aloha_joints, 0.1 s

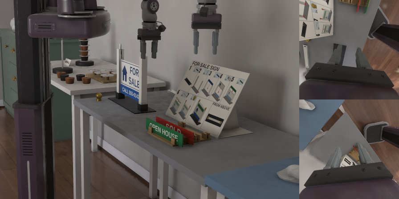R joints 9 22 47 63 0 47 -99, 504 -258 403, 1 0 -100, -100 0 -1, 51. L joints 21 29 32 121 11 -1 88, 304 281 304, -1 0 -100, -87 -49 1, 44. Torso joints 930. Base. Camera 348 -1844 602, -2 97 -23, 100 2 2
[0.359, 0.501, 0.557, 2.108, 0.187, -0.018, 1.542, 0.47, 0.155, 0.393, 0.821, 1.092, -0.003, 0.828, -1.724, 0.55, 0.930, 0.000, 0.000, 0.000]

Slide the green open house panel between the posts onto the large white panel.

[0.137, 0.399, 0.835, 1.887, 0.337, 0.024, 1.622, 0.47, 0.156, 0.390, 0.821, 1.093, -0.002, 0.829, -1.726, 0.55, 0.931, 0.000, 0.000, 0.000]
